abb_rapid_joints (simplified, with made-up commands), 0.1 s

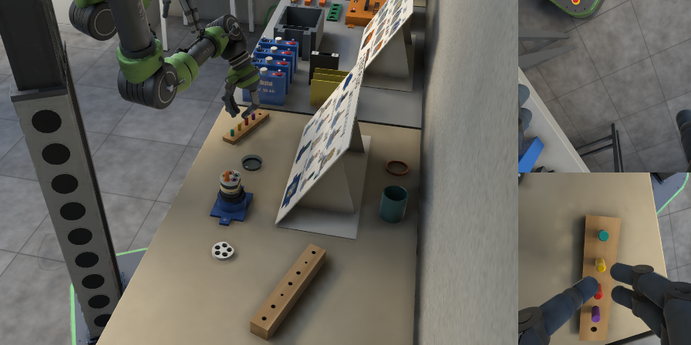R joints -49 2 89 -34 -93 -93, 367 37 922, -11 2 -99, -76 65 10, 11, tips 0 -14 146, 12 14 146, -12 13 146. L joints 31 -16 126 -42 -105 -104, 272 421 1042, 0 0 -100, -51 86 0, 126, tips 0 75 145, 12 -74 147, -12 -74 147. Torso joints 813. Base. Camera 55 -1268 1802, 21 74 -64, 96 -27 0
T_ROB_R: MoveAbsJ [-49.1,1.9,89.2,-34.4,-93.2,-92.9], v10, fine, tool0;
T_ROB_R: g_MoveTo 10.5;
T_ROB_R: Set_thumb [0.0,-14.4,145.7];
T_ROB_R: Set_index [11.5,13.7,146.5];
T_ROB_R: Set_middle [-11.5,12.8,146.5];
T_ROB_L: MoveAbsJ [31.4,-16.2,126.2,-41.6,-104.6,-103.9], v10, fine, tool0;
T_ROB_L: g_MoveTo 126.1;
T_ROB_L: Set_thumb [0.0,75.2,145.4];
T_ROB_L: Set_index [11.5,-74.1,146.5];
T_ROB_L: Set_middle [-11.5,-74.1,146.5];
Set_torso [813.0];
Set_base [0.0,0.0,0.0];

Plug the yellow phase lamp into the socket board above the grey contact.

T_ROB_R: MoveAbsJ [-48.9,1.9,88.1,-34.4,-92.2,-92.4], v50, fine, tool0;
T_ROB_R: g_MoveTo 15.9;
T_ROB_R: Set_thumb [0.0,-17.3,145.7];
T_ROB_R: Set_index [11.5,15.7,146.5];
T_ROB_R: Set_middle [-11.5,15.8,146.5];
